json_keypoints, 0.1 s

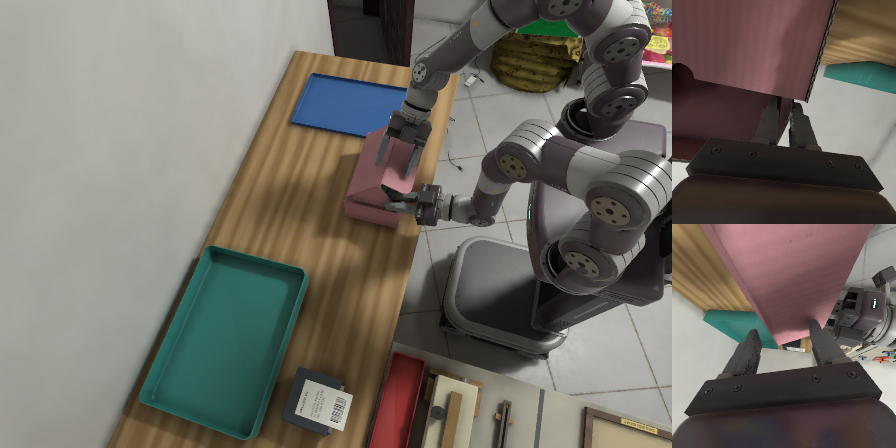R 479 40 212, 19 59 -79, -96 -5 -26, 67. L 469 94 126, 98 4 -19, -5 100 -4, 20. Base. Camera 357 572 1056, 22 -37 -90, -94 -32 -11
{"right": {"points": [457.0, -31.1, 306.7, 521.5, 41.6, 223.8, 437.3, 37.7, 200.9]}, "left": {"points": [351.6, 88.6, 149.5, 468.2, 113.7, 125.7, 470.3, 74.0, 127.2]}, "base": [0.0, 0.0, 0.000]}

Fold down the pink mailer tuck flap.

{"right": {"points": [457.6, -31.0, 306.2, 522.2, 41.7, 223.6, 438.2, 37.9, 200.4]}, "left": {"points": [351.7, 88.5, 149.7, 468.2, 114.5, 125.5, 470.4, 73.0, 127.2]}, "base": [0.1, 0.0, 0.000]}
